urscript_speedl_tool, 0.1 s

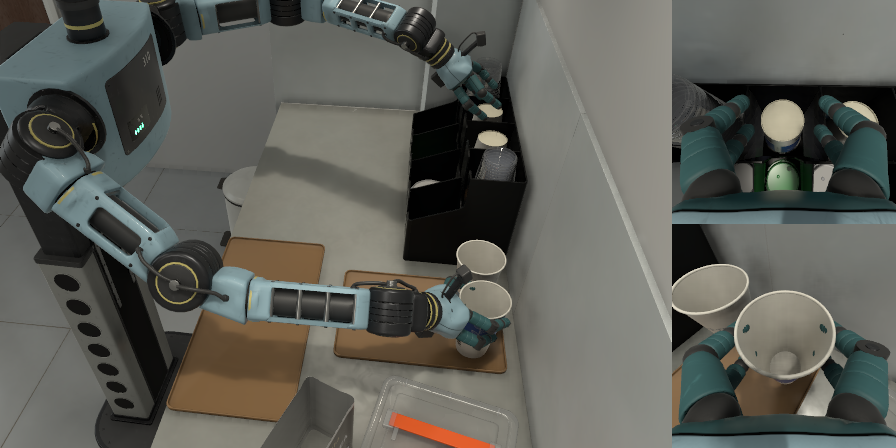R 246 753 612, 76 50 40, 46 1 -89, 73, tips 19 -44 131, 19 45 131, -19 42 131, -19 -40 131. L 325 604 1074, 76 65 -10, -13 -1 -99, 71, tips 19 44 131, 19 -44 131, -19 -43 131, -19 44 131. Base. Camera 855, 0 67 74, 100 0 0

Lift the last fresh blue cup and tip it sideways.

speedl(in_tool([0.000, 0.000, 0.000, 0.00, 0.00, 0.00]), a=5) # right
rq_move(124) # right
set_thumb([0.000, 0.000, 0.000]) # right
set_index([0.000, 0.000, 0.000]) # right
set_middle([0.000, 0.000, 0.000]) # right
set_ring([0.000, 0.000, 0.000]) # right
speedl(in_tool([-0.093, -0.003, -0.212, 0.00, 0.00, 0.00]), a=5) # left
rq_move(92) # left
set_thumb([0.000, 0.000, 0.000]) # left
set_index([0.000, 0.000, 0.000]) # left
set_middle([0.000, -0.013, -0.007]) # left
set_ring([0.000, 0.000, 0.000]) # left
set_base([0.000, 0.000, 0.00])
